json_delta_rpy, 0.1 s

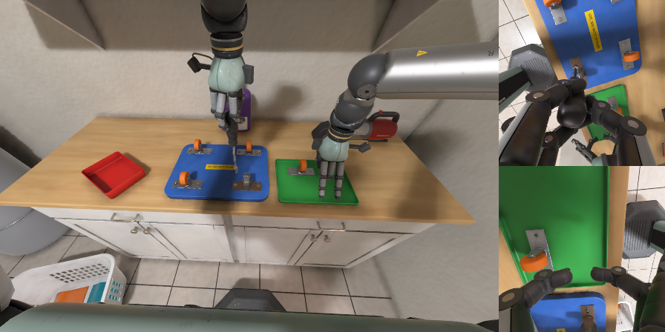R 506 -221 121, 0 1 -100, -100 1 0, 20, tips 0 -20 129, 23 100 132, 0 18 131, -23 101 131. L 518 60 307, 5 1 -100, 92 -40 4, 24, tips 0 10 144, 23 -4 147, 0 -31 146, -23 9 141. Base. Camera 134 2 542, 68 3 -74, 4 -100 0

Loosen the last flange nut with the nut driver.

{"left": {"position": {"x": -1.1, "y": 1.3, "z": -9.4}, "rotation": {"roll": 0.2, "pitch": 0.0, "yaw": -10.4}, "grip": 0.07}}
